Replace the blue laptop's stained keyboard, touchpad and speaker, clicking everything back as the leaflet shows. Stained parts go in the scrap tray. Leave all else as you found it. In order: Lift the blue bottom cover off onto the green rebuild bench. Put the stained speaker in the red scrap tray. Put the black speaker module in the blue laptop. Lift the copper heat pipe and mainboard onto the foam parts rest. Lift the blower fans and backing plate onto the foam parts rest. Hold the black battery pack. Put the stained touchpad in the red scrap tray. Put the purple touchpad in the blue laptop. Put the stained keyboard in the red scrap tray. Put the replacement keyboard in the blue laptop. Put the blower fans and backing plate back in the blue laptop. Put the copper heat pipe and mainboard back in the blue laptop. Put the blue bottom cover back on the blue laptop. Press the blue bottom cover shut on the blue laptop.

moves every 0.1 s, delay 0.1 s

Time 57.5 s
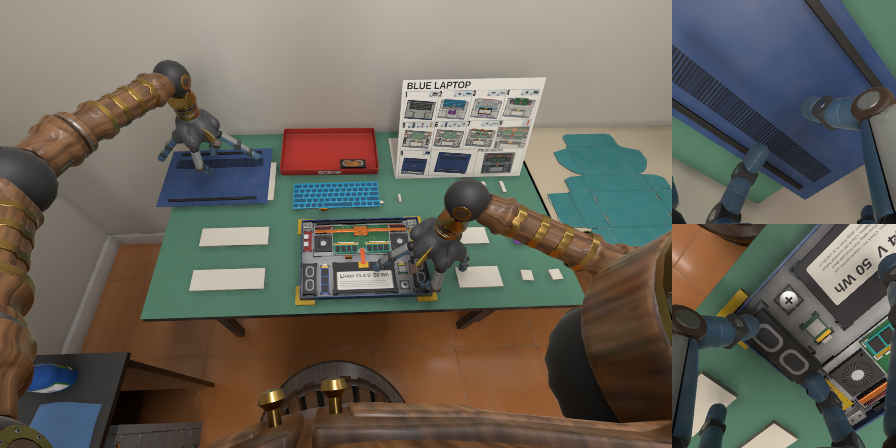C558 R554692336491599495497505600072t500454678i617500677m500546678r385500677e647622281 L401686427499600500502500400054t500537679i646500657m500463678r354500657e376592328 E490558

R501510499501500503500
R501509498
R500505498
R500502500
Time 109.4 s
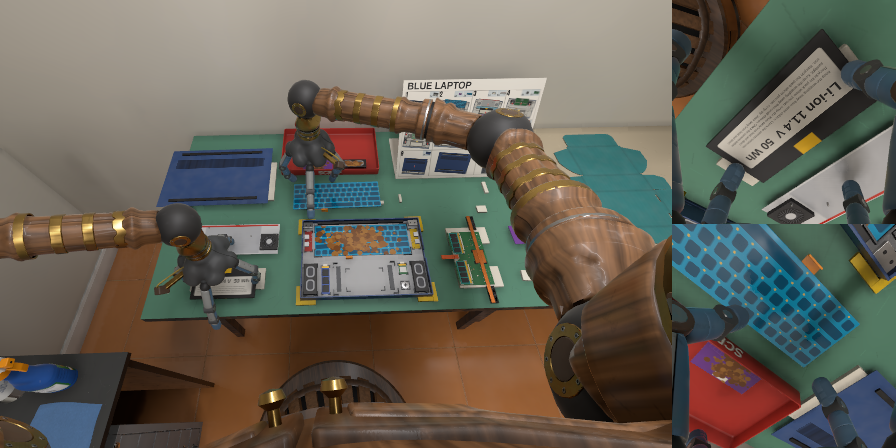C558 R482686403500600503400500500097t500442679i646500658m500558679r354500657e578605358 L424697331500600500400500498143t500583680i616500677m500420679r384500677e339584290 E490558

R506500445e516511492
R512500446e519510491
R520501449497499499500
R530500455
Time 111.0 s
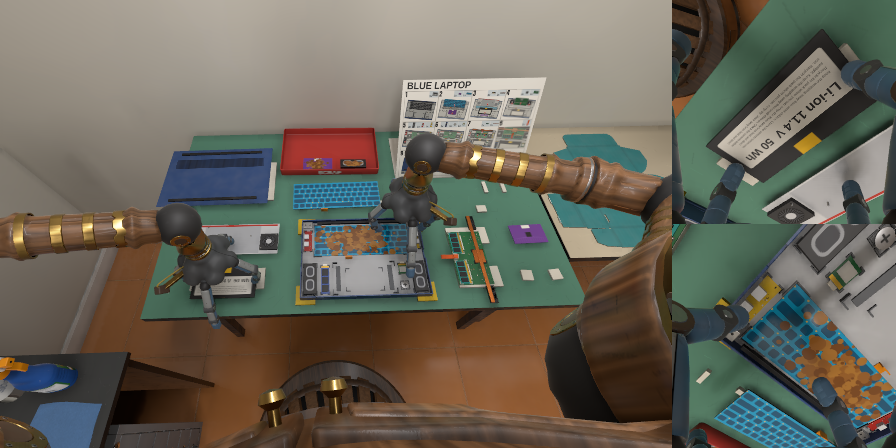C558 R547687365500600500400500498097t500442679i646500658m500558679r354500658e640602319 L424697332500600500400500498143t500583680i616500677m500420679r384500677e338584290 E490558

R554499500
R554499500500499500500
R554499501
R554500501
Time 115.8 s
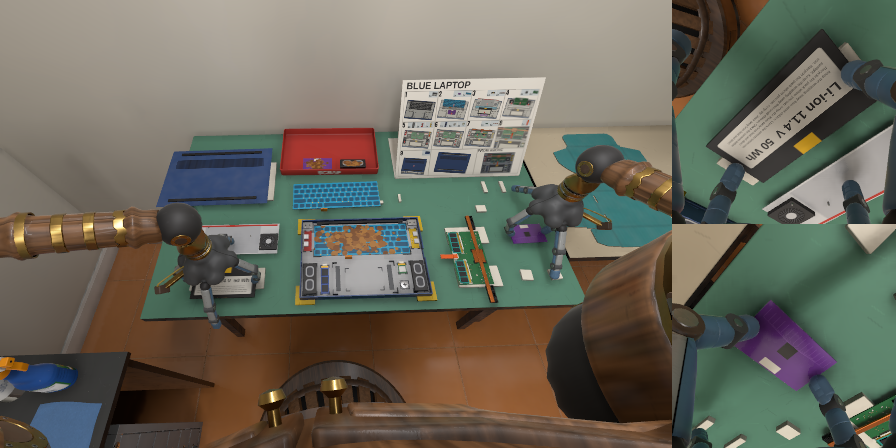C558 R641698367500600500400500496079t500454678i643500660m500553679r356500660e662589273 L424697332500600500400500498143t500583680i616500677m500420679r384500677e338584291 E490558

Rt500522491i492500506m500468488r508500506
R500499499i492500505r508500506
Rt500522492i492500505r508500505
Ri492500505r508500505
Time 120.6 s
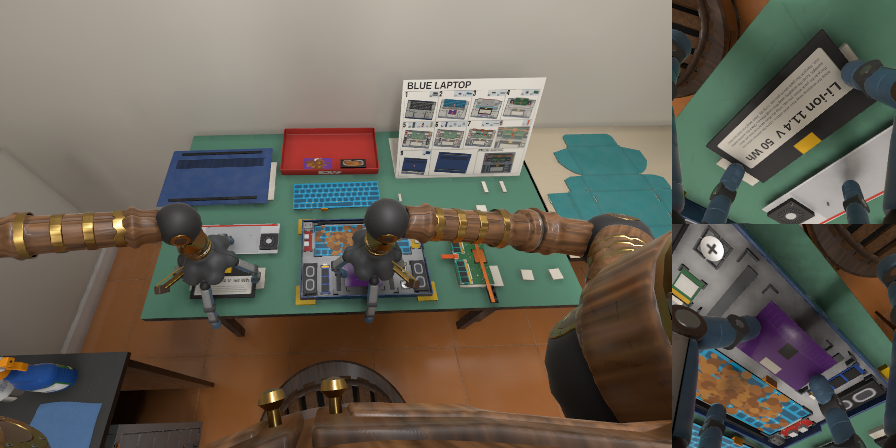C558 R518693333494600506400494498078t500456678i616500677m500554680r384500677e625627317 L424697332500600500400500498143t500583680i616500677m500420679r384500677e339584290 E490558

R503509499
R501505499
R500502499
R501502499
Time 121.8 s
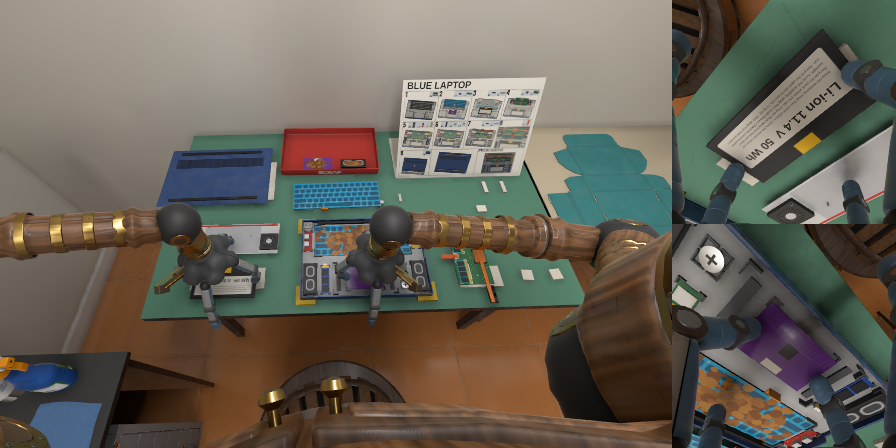C558 R520697333494600506400494498078t500457678i616500677m500555680r384500677e627627315 L424697332500600500400500498143t500583680i616500677m500420679r384500677e339584290 E490558

R500500498
R500499496500500499500
R500499496m501465487
R500500497
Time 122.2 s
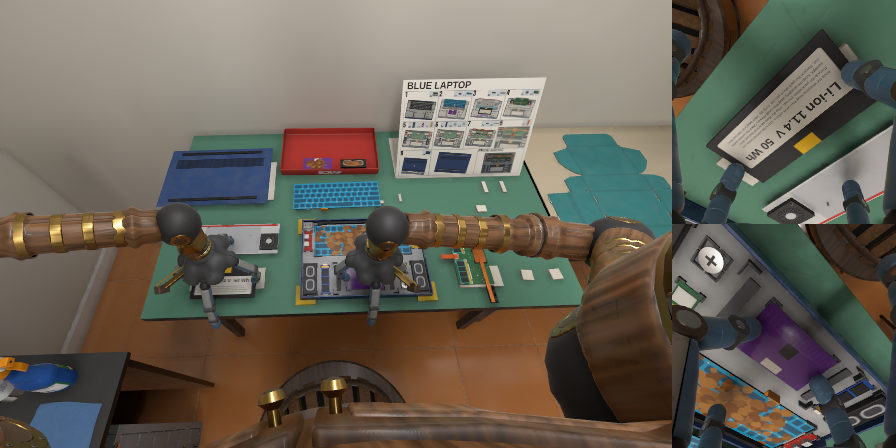C558 R519697333496600506400496498078t500457678i616500677m500554680r384500677e625627317 L424697332500600500400500498143t500583680i616500677m500420679r384500677e339584290 E490558

R500500498498500500500
R500501499496500500500
R500501499496500500500
R500500499496500500500
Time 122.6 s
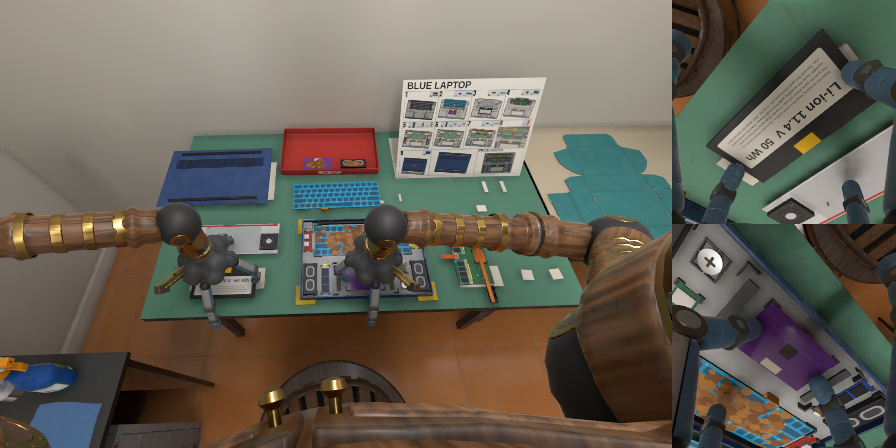C558 R519698333497600503400497498078t500456678i616500677m500554680r384500677e625627317 L424697332500600500400500498143t500583680i616500677m500420679r384500677e339584290 E490558

R500500499
R499501499
hold
R500500499
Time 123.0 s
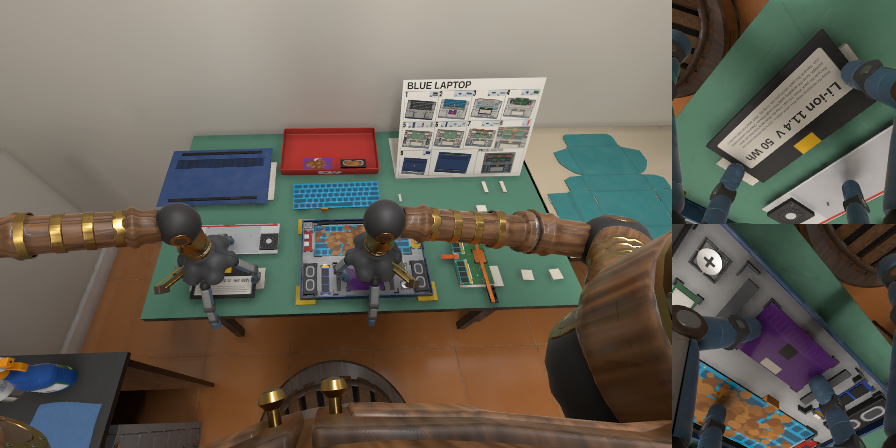C558 R519698333497600500400497498078t500456678i616500677m500554680r384500677e624627318 L424697332500600500400500498143t500583680i616500677m500420679r384500677e339584290 E490558

hold
R500500499
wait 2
Rt500511496m501482495
Rt500501500m499500500
Rt500499501m500501500
Rt500498501m500502500
Rt500497501m500503500
Rt500496501m500504500
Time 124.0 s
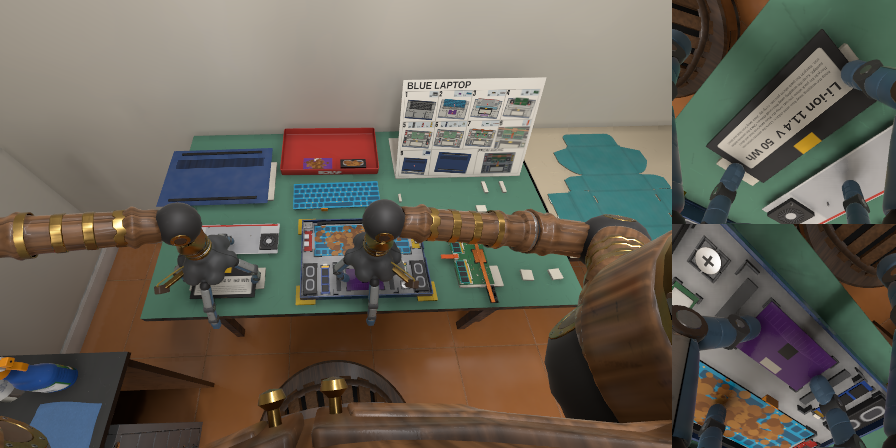C558 R519698333497600500400497498080t500456678i616500677m500556680r384500677e624627318 L424697332500600500400500498143t500583680i616500677m500420679r384500677e339584290 E490558

Rt500486500i512500494m500507499r488500494
Rt500483501i517500491m500503499r483500491
Rt500484500i517500490m500499499r483500490
Rt500496500i516500489r484500489
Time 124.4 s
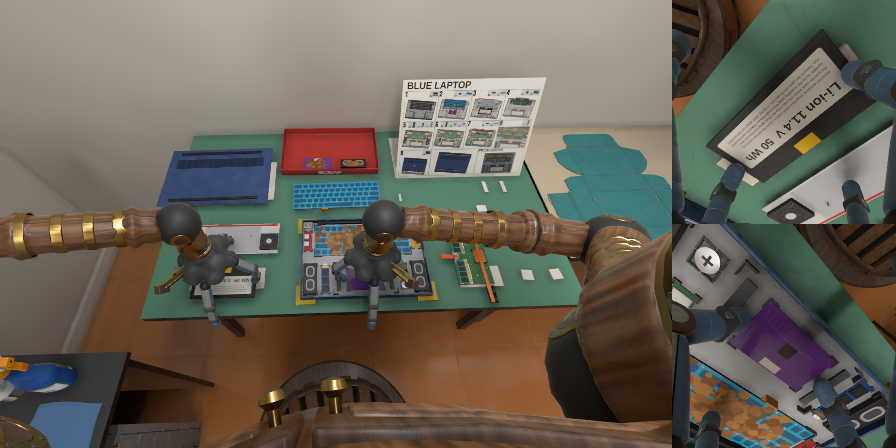C558 R519698333497600500400497498098t500442678i631500669m500560679r369500669e624628318 L424697332500600500400500498143t500583680i616500677m500420679r384500677e339584290 E490558

R501499500i514500490r487500490
R501497500t500498501i510500492r490500492
R501492499
R501485499
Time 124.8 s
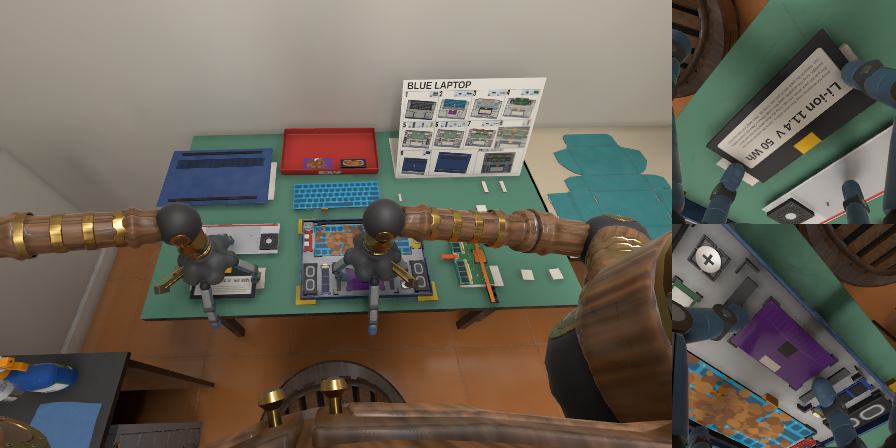C558 R519697333497600500400497498098t500441679i644500659m500559679r356500659e624627318 L424697332500600500400500498143t500583680i616500677m500420679r384500677e339584290 E490558

R501479499t500501500i501500499r499500499
R500476499t500502500i501500499r499500499
R500480499
R500490499e499501500
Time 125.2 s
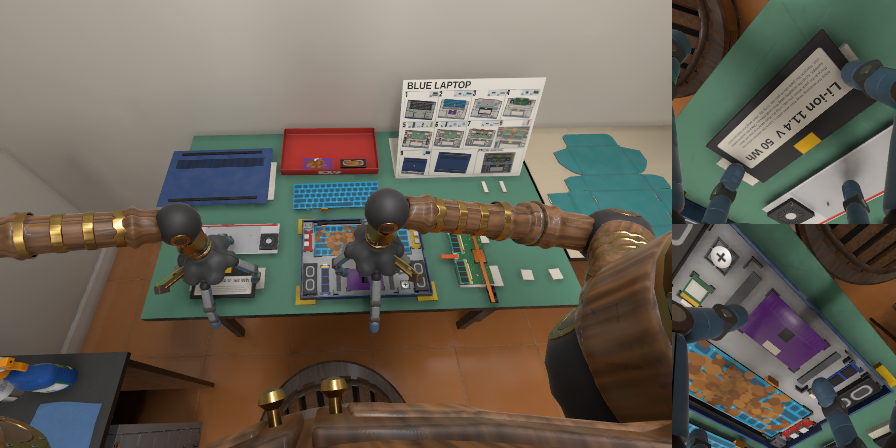C558 R519687333497600500400497498097t500442679i646500658m500559679r354500658e624625320 L424697332500600500400500498143t500583680i616500677m500420679r384500677e339584290 E490558

Re499503498
hold
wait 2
R501500499
R502500499
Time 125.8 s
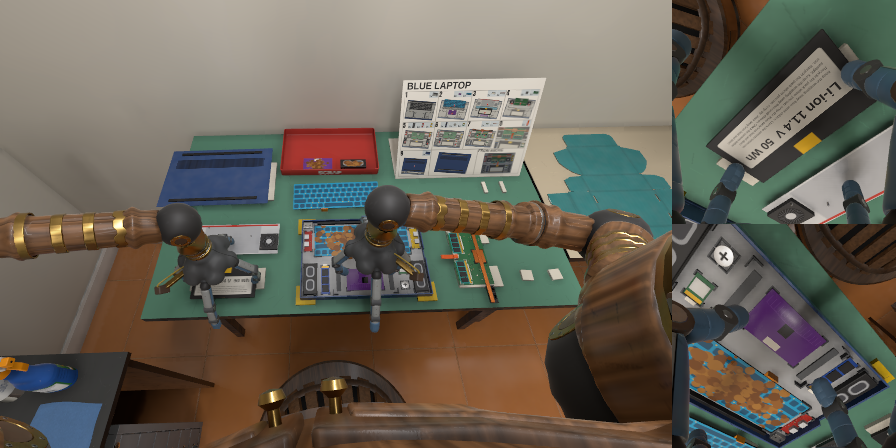C558 R519687333497600500400497498097t500442679i646500657m500559679r354500658e624626320 L424697332500600500400500498143t500583680i616500677m500420679r384500677e339584290 E490558

hold
hold
hold
R499500502500493500500t500506500m500494500
R497501504501487500500t500511500m500488500
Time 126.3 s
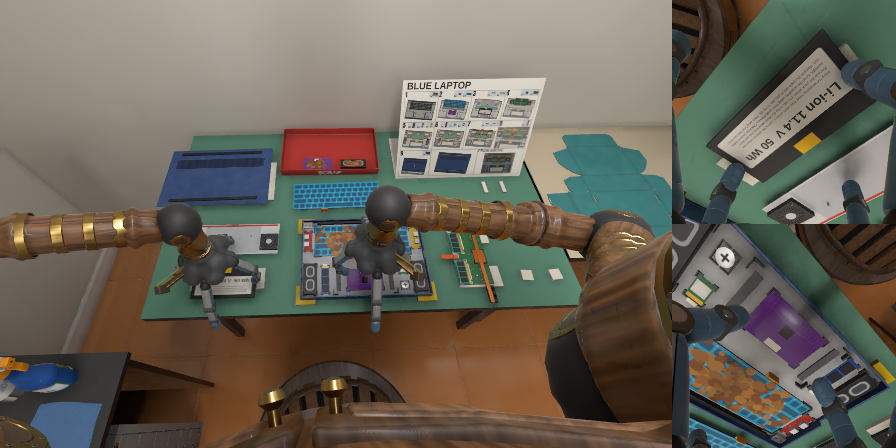C558 R519687333497600500400497497097t500442679i646500657m500558679r354500658e624625320 L424697332500600500400500498143t500583680i616500677m500420679r384500677e339584290 E490558

R496501505501485500500t500512498m500487498
R497500505500484500500t500512492m500487492
R497500505500484500500t500511489m500488488
R497501504501484500500t500511488m500488487
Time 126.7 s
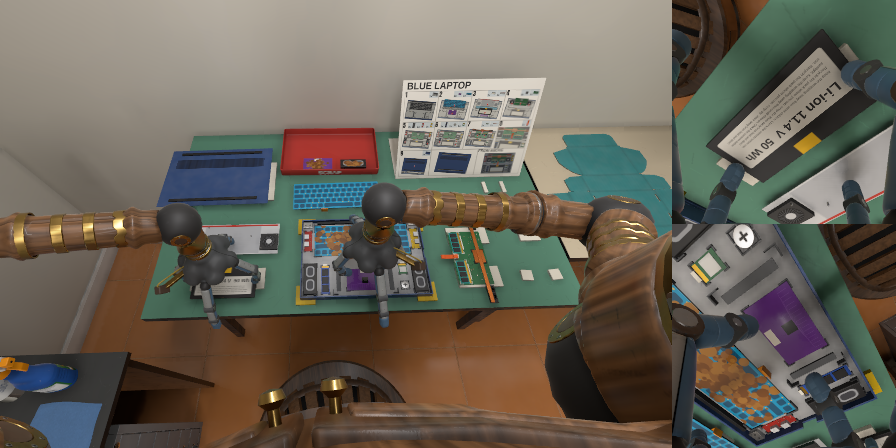C558 R518688335497600500404497473064t500458673i646500657m500542674r354500658e623619326 L424697332500600500400500498143t500583680i616500677m500420679r384500677e339584290 E490558

R497501504501485500500t500512491m500489491
R497500505500485501500m500489496
R497500505500484501500m500490499
R497501504501484500500t500502500m500489500
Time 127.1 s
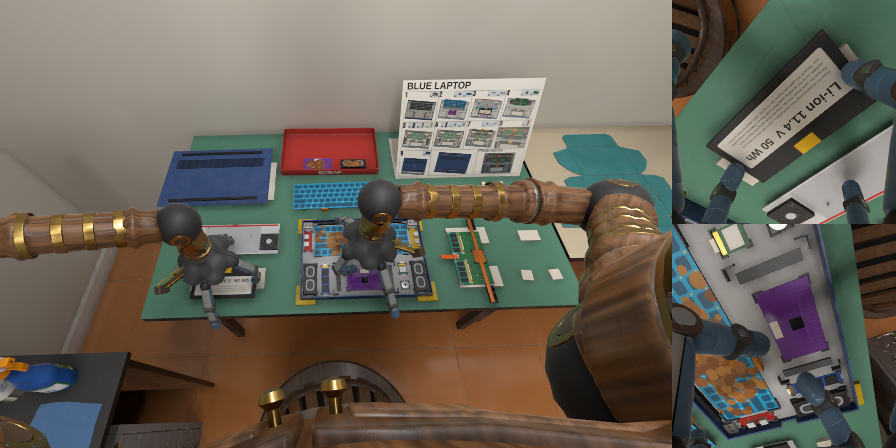C558 R516688338497600500411497454039t500471663i646500657m500529663r354500658e622616330 L424697332500600500400500498143t500583680i616500677m500420679r384500677e339584290 E490558

R497501505501485500500t500503500m500494499
R497500505501485500500t500505500m500495499
R497500504500485500500t500505500
R497500504500485500500t500505500
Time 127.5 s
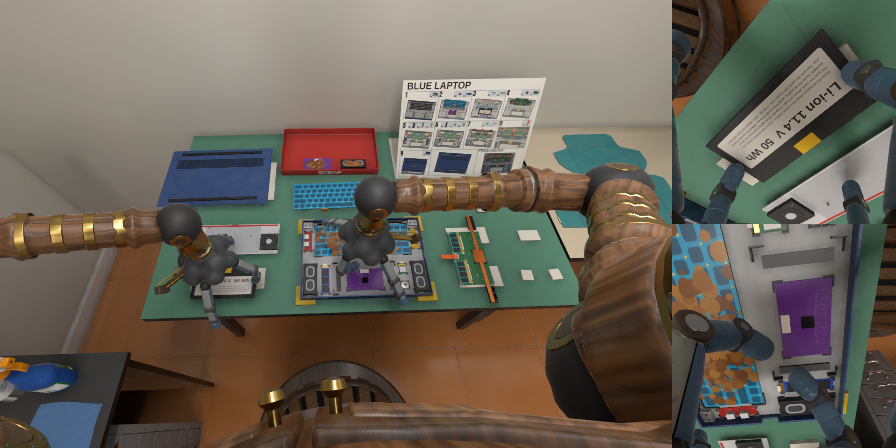C558 R515689340498600500427498431024t500476663i646500657m500520663r354500658e620609336 L424697332500600500400500498143t500583680i616500677m500420679r384500677e339584290 E490558

R496500505501484500500t500505500
R497500505501484500500t500502498i498500501m500496497r502500501
R497500504500485500500t500502500i501500500m500500501r500499500
R497501504500485500500m500501501r499500499
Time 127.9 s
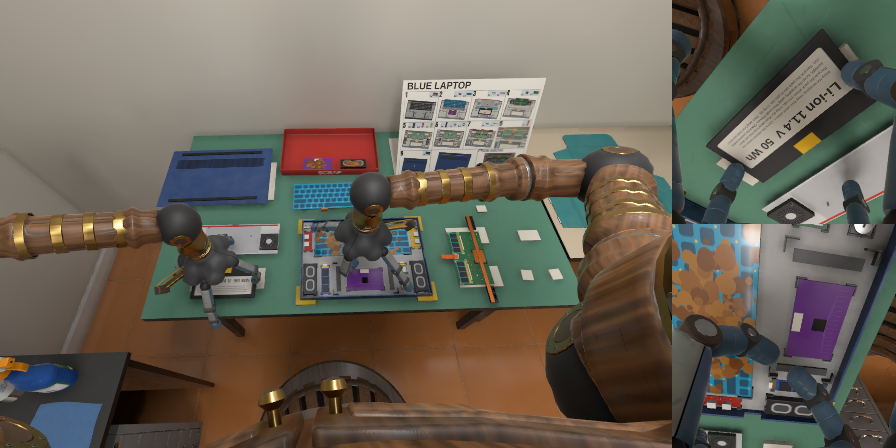C558 R513689343498600500446499416017t500481662i644500658m500517661r356500659e617604340 L424697332500600500400500498143t500583680i616500677m500420679r384500677e339584290 E490558

R497501505501485500500
R497500505501484501500
R497500505501484501500
R497500505501485500500
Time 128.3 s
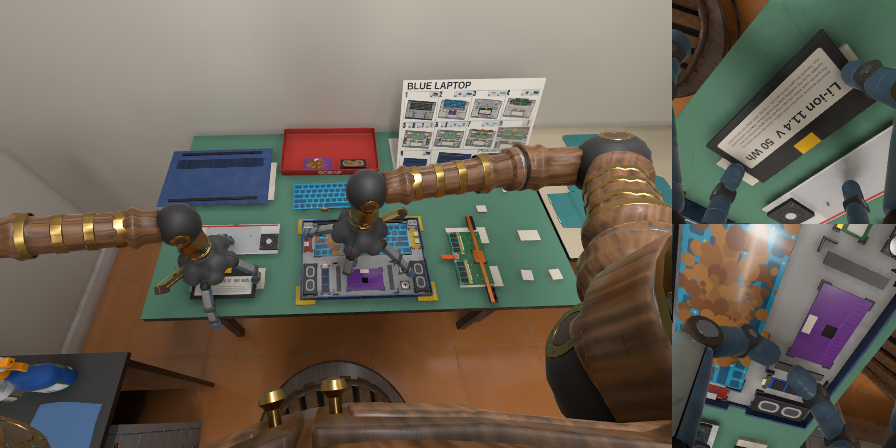C558 R512690345498600500465499406017t500482663i646500657m500518663r354500657e616601343 L424697332500600500400500498143t500583680i616500677m500420679r384500677e339584290 E490558

R497500504500485500500
R497501504500485500500
R497501505501485500500
R497500504501485500500
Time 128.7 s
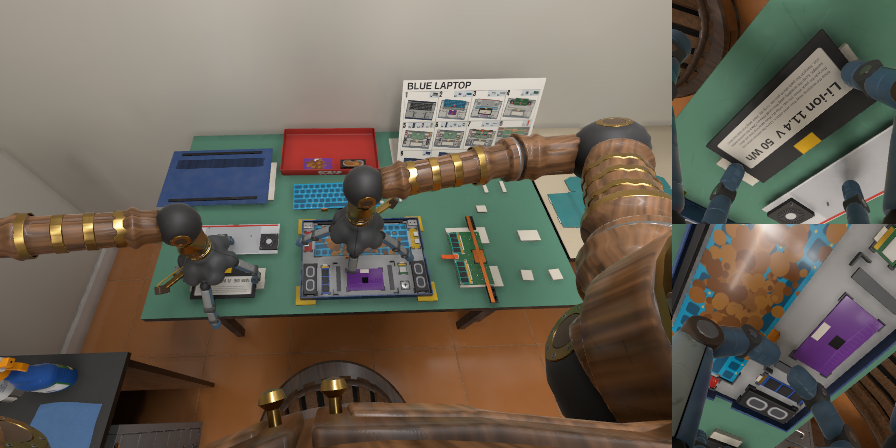C558 R510690347498600500488499401017t500482663i646500657m500519663r354500657e613597346 L424697332500600500400500498143t500583680i616500677m500420679r384500677e339584290 E490558

R499500502500491500500
hold
R501499499
hold
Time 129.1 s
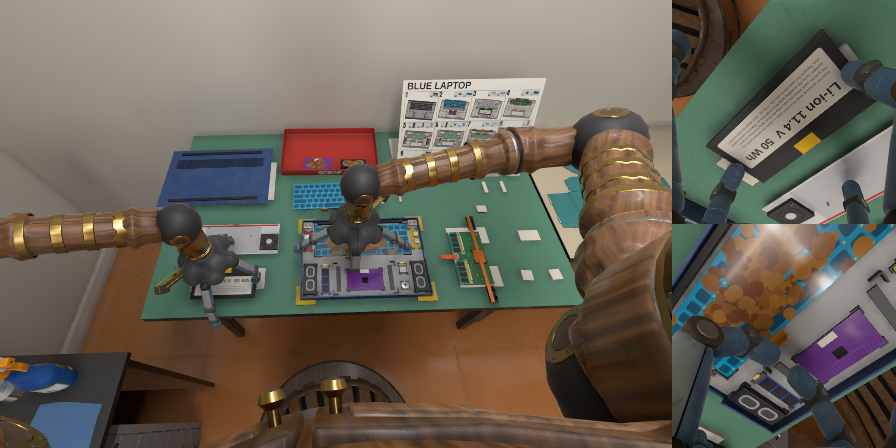C558 R510691349498600500502500400017t500482663i646500657m500519663r354500657e612594348 L424697332500600500400500498143t500583680i616500677m500420679r384500677e339584290 E490558

hold
hold
R500513499
R500525499
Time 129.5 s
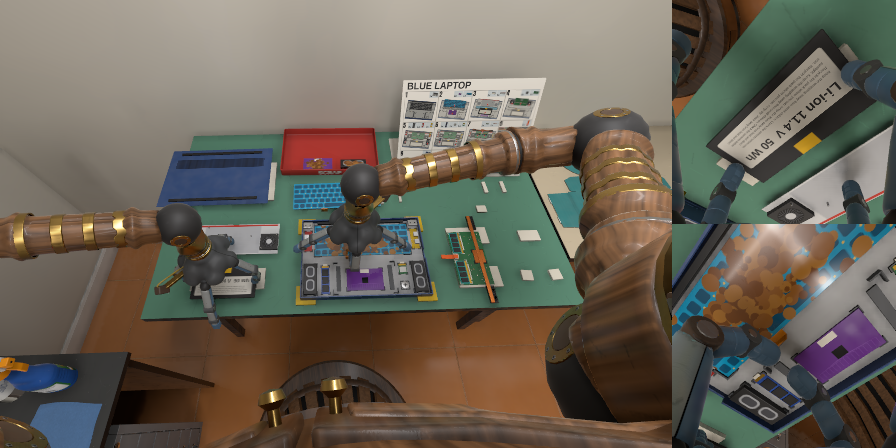C558 R509693349498600500501500400017t500482663i646500657m500519663r354500657e611595348 L424697332500600500400500498143t500583680i616500677m500420679r384500677e339584290 E490558

R500524499
R500517499
R500511499
R501508499
